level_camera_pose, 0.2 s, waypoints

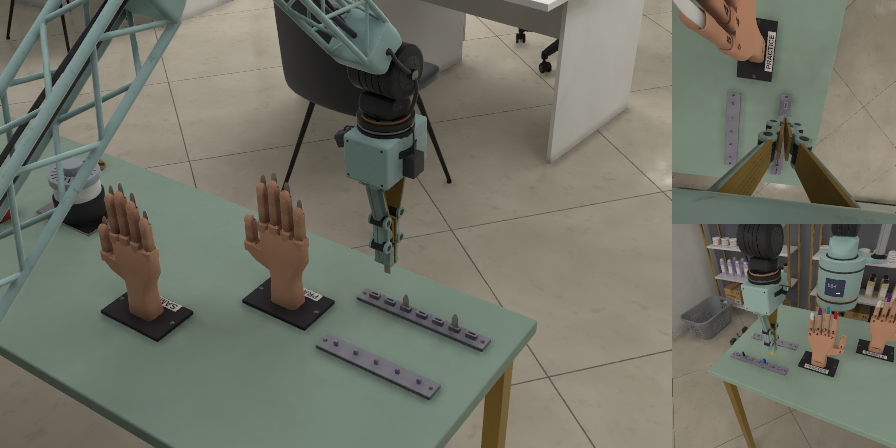R 55 910 1256, 0 100 1, 58 -1 81, 1. Camera 1869, -2 56 83, 100 3 0
R514727564500600501558499581001

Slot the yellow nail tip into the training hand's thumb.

R509714565500600500558500581000
